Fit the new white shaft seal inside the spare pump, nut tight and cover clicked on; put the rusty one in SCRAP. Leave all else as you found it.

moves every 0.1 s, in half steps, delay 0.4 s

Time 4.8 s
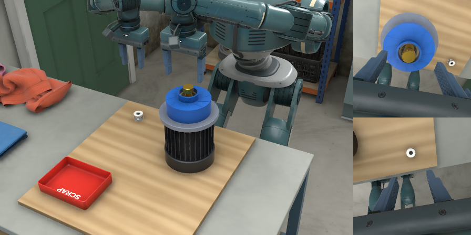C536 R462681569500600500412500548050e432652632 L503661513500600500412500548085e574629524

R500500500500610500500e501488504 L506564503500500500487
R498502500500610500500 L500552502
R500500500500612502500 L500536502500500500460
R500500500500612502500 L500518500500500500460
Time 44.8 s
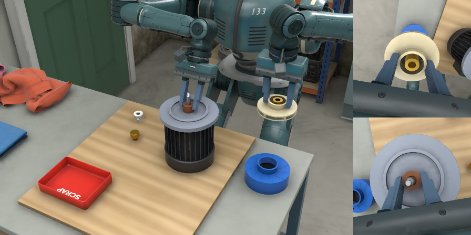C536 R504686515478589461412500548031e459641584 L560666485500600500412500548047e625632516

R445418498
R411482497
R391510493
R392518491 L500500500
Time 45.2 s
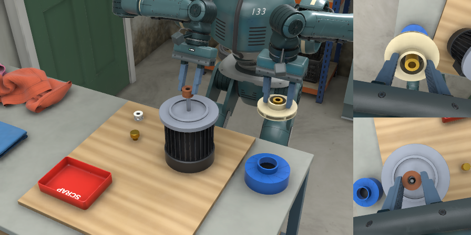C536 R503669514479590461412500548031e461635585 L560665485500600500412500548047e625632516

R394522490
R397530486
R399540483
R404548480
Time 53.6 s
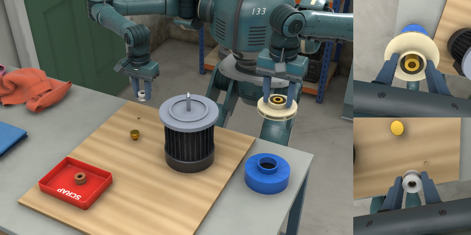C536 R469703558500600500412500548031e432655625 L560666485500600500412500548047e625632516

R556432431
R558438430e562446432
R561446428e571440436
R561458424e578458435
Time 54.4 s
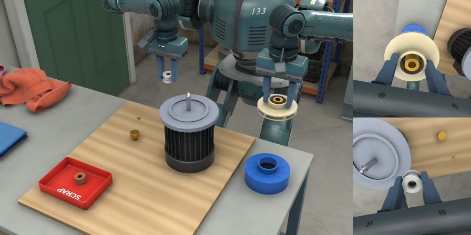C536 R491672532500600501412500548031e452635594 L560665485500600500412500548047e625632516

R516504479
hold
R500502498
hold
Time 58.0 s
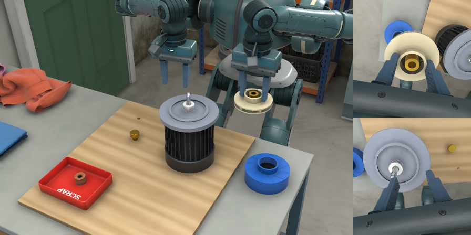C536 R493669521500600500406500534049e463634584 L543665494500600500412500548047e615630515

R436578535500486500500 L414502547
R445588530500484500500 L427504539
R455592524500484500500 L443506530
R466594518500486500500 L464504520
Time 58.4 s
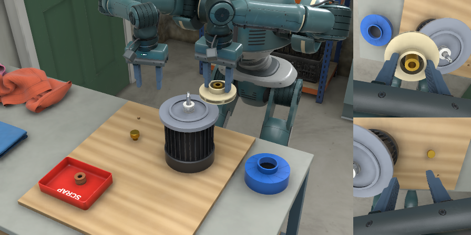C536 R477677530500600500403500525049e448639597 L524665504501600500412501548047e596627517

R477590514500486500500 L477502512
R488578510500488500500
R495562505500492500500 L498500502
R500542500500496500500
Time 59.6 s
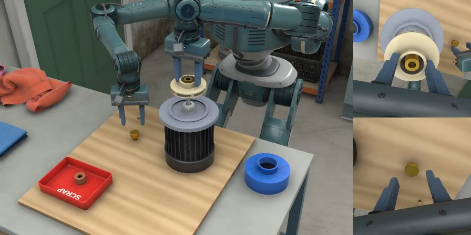C536 R461717539500600500400500503049e437659610 L505667515500600500412500548047e578627523

R500546500500500500495 L500528500
R500538500 L500532500
R500526500500502500460 L500536500
R500512500500502500460 L500534500
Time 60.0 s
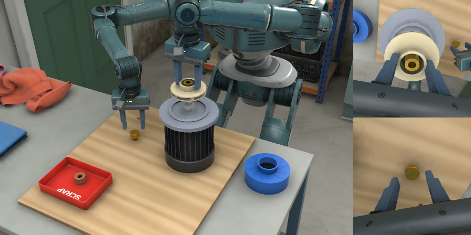C536 R461722539500600500400500503046e437660610 L505670515500600500412500548047e579628522

R500504500500500500467 L500526500
R500502500 L500514500
hold
hold
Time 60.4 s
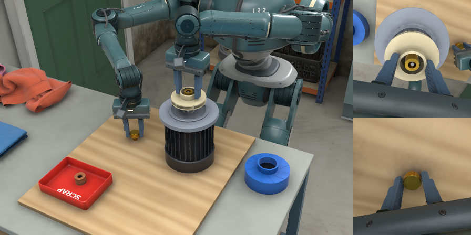C536 R461729539500600500400500504029e437663609 L505678515500600500412500548047e580631520

hold
hold
R500482500500498500500 L500504500500500500516
R500456500500494500500 L500502500
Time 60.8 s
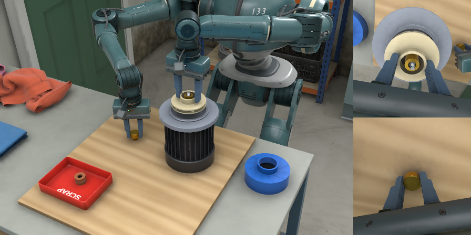C536 R461729539500600500400500503028e437663609 L505680515500600500412500548047e580632520

R500422498500492500500
R500400500500490500500 L500494500
R500392498500490500500 L500476500
R505394495500488500500 L504458499
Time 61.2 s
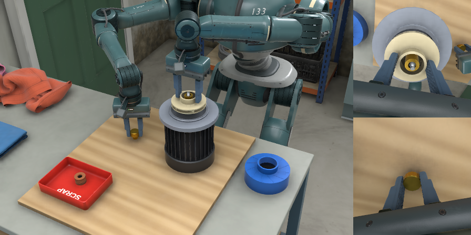C536 R461727539500600500400500502028e437663609 L505680515500600500412500548055e580632520

R516398489500488500500 L526450491
R530400483500488500500 L553452480500500500522e546474495
R543406476502488500500 L577474468e572482485
R554416472502488500500 L591498462
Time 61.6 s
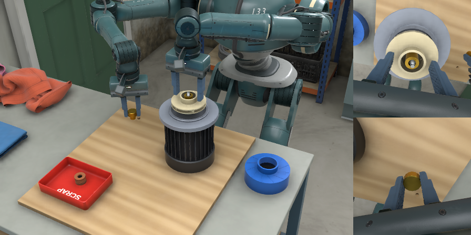C536 R461705539500600500400500495028e437655610 L505677515500600500412500548063e580632520

R564426463500488500500 L597514460
R571432459498488502500e553454447 L597520462
R579442458500488502500 L594530465
R582452457500488500500 L590540466
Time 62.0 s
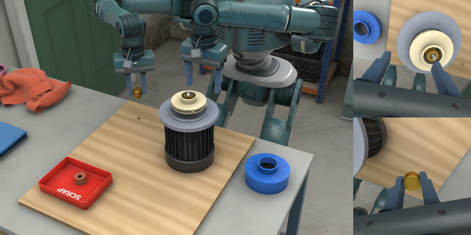C536 R469684535500600500401501485028e441645605 L518669510500600500412500548077e589627519

R582466455500488500500 L583554469
R577482458498490500500 L577566472
R568494466498492500500 L566576476e563534502
R552500471500494500500 L555584480
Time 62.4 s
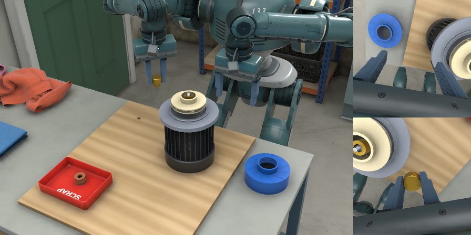C536 R485670526500600501403500476028e453636593 L539675501500600500412500548085e610631514

R534502480500496500500 L541586486
R521502488 L529586489
L513572494
L507558497
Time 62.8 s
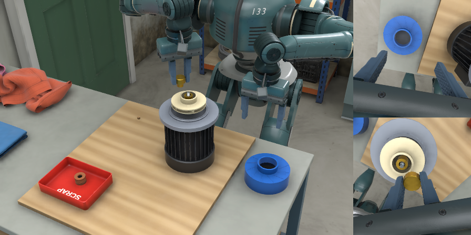C536 R499667518500600500405500470028e466633582 L553687496500600500412500548085e626639514

R500500500 L502540498
L500522500
L498508500
L500502500
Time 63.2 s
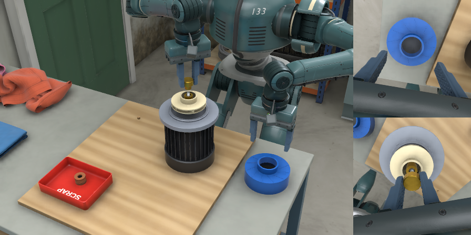C536 R505667515500600500405500468028e472633579 L560707493500600500413500548085e632647513

L500500500
hold
R500502500 L500504500
R500510502 L500520500
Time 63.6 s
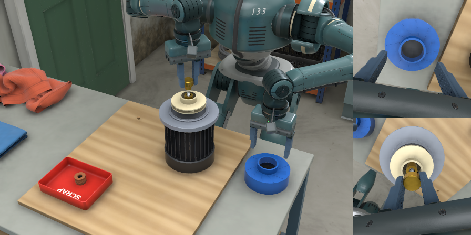C536 R505667515500600500405500468028e472633579 L560711493500600500412500548085e633650513

R500520502500504500500 L500538500500500500492e494508497
R502522500 L498550500e494510497
R500518500500508500500 L500552500500500500491
R500508500500546500500 L502542500
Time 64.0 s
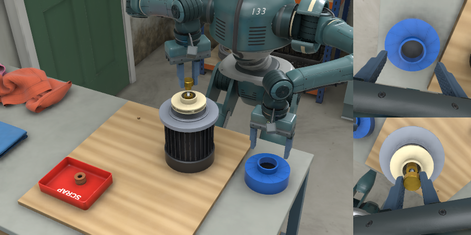C536 R505667515500600500405500468028e471633579 L560712493500600500412500548085e633650513

R500502500500588500500 L500528500500498500460
R502502500498606500500 L500514500500498500460
R502502500500610500500e501486506 L500506500500500500460
R502504500500610500500 L500502498500500500490
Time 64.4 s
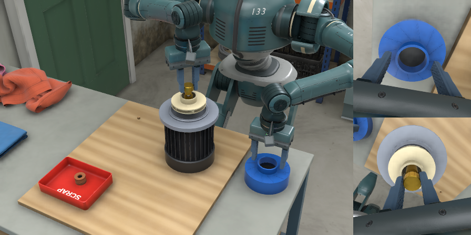C536 R505671515500600500403500476028e470635579 L560723493500600501413500548072e632653512

R502504500500610500500 L500502498500500500490
R502504500500610500500 L500502498500500500490
R502504500500612500500
R502504500500610502500
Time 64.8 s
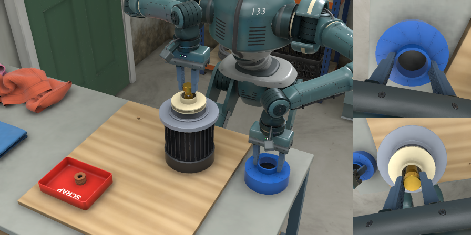C536 R504671515500600500415500552027e470633579 L560725493500600500412500548058e631654512

R502504500500610502500e505482505
R502504498500610500500
R502504498500610500500
R502504498500610500500
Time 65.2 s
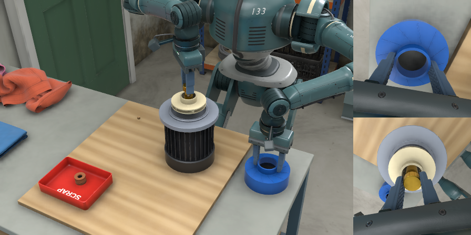C536 R504671515501600500482500598027e470631580 L560725493500600500412500548058e631654512

R502504498500610500500
R500504498500612502500e509480506
R500504498500610502500
R500504498500612500500
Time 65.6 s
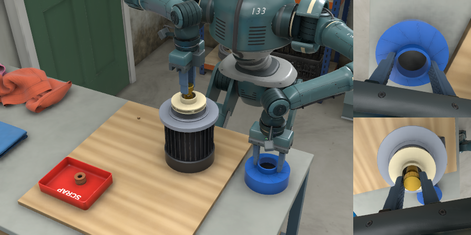C536 R504671515500600500552500585027e471628581 L560725493500600500412500548058e631654512

R500504498500612500500 L500502500
R500504498502610502500
R498504498502610502500
R498504498500610502500e517478507
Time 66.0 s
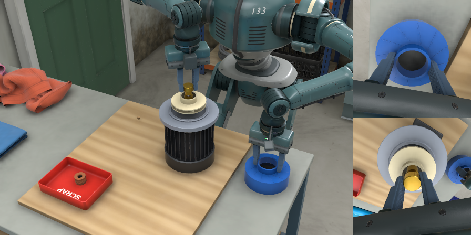C536 R505671515501600500600499509027e473624583 L560725493500600500412500548058e631654512

R498504498500610502500
R498504498502610502500
R498504500502612502500
R498504500502612502500
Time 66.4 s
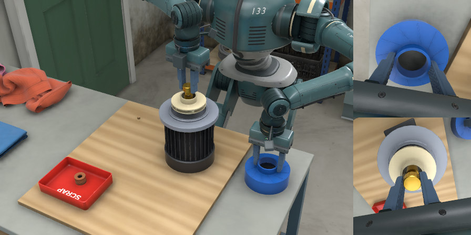C536 R505671515501600500580499440027e474621584 L560725493500600500412500548058e631654512

R496504499502610502500
R496504499502610502500
R496504499502604502500
R496504501502564502500e518486503
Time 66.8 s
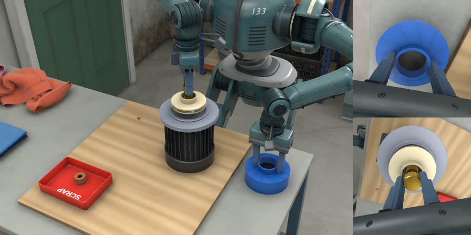C536 R505671515501600500498500400027e478616585 L560725493500600500412500548058e631654512

hold
R498504502502504500500
hold
hold
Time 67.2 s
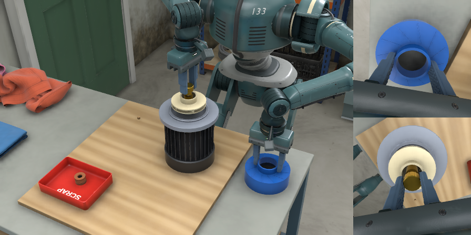C536 R505671515501600500434500425027e481613586 L560725493500600500412500548058e631654512

R500500500500500500500
hold
hold
hold
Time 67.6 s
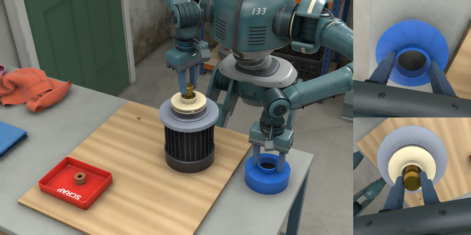C536 R505671515501600499426500433027e483612587 L560725493500600500412500548058e631654512

R498502500502452500510
R498502502502404500500
R498502500500390500500
R500500500500390500500
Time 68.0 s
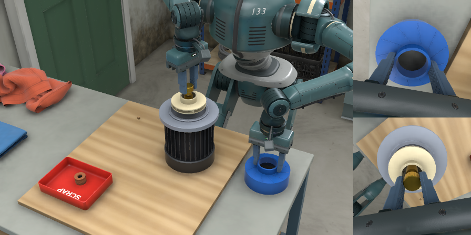C536 R505671515501600499426500433027e483611587 L560725493500600500412500548058e631654512

R500500500500390500500
R500500500500390500500
R500500498500390500500
R500500498500390500500e491514494
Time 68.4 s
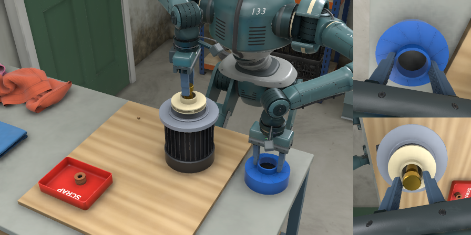C536 R505672515500600500472500404037e479615586 L560725493500600500412500548058e631654512

R500500500500388498500
R500500500500390500500
R500500500500390500500
R502500500502390500500
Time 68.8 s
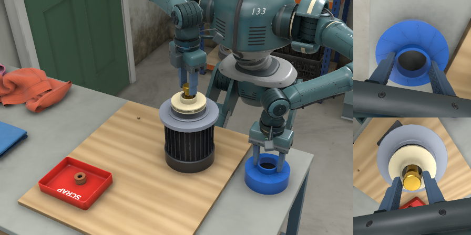C536 R505672515500600500561500421037e476619584 L560725493500600500412500548058e631654512

R500500500502390500500
R500500500500388498500
R500500498500390498500e494512497
R500502500500390500500
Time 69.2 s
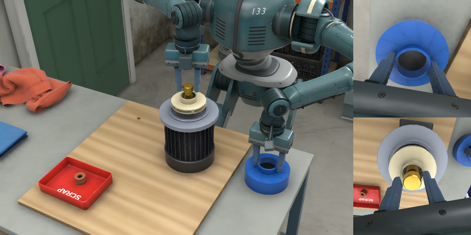C536 R505671515500600500600500493037e473623583 L560725493500600500412500548058e631654512

R502500500500388500500
R500500500500390500500
R500500500500392500500
R500500500500390498500
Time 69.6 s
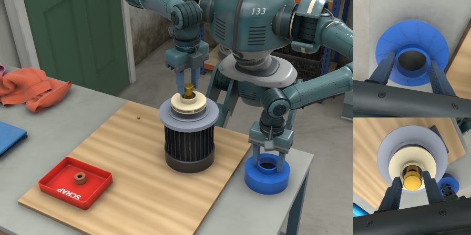C536 R505671515500600500572500569037e472626582 L560725493500600500412500548058e631654512

R500500498502388500500
R500502498502388500500e503506496
R502500500500390500500
R500500500500406500462
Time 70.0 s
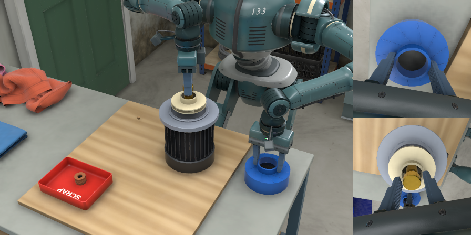C536 R505671515500600500508500600037e471630581 L560725493500600500412500548058e631654512

R498500500500482500500
R500500500500564500500
R500500498500604500500
R500500498500610500500
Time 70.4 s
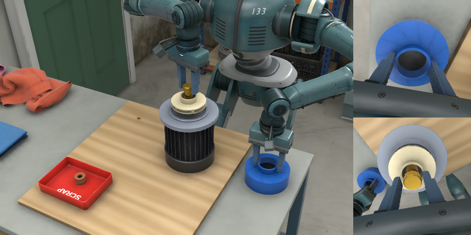C536 R505671515500600500425500566037e470632580 L560725493500600500412500548058e631654512

R500500498498610500500
R500500498498610500500
R500500500500610500500e505480507
R500500500500610502500
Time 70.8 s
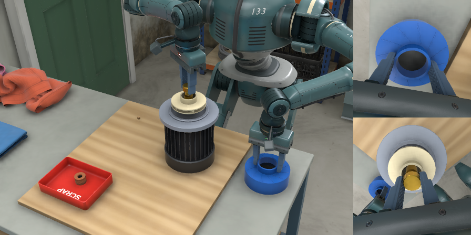C536 R505672515500600500462500592028e470631580 L560725493500600500412500548058e631654512

R500500500500610502500
R500500498500610502500
R500500500500612502500
R500500500500612502500
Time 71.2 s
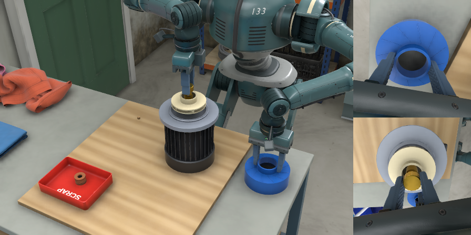C536 R505672515501600500533499594028e471629581 L560725493500600500412500548058e631654512

R500500500500610502500
R500500500500610502500e513478507
R500500500500610502500
R500500500502610502500
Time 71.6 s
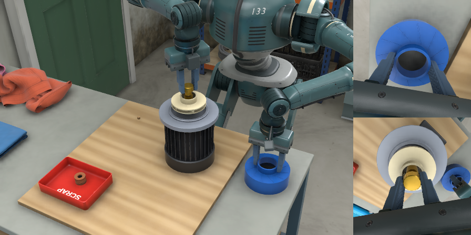C536 R505672515501600500596499529028e472625582 L560725493500600500412500548058e631654512

R500500500502610502500
R498500500502610502500
R498500500502612502500
R498500500502612502500
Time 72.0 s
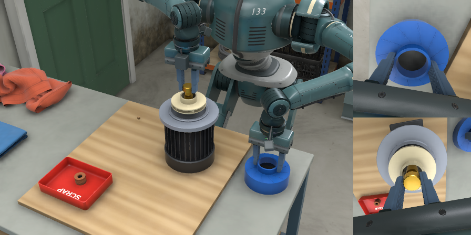C536 R505672515501600500586499448028e474622584 L560725493500600500412500548058e631654512

R498502500502610502500e523476506
R498502500502610502500
R498502500502610502500
R498502500502604500500
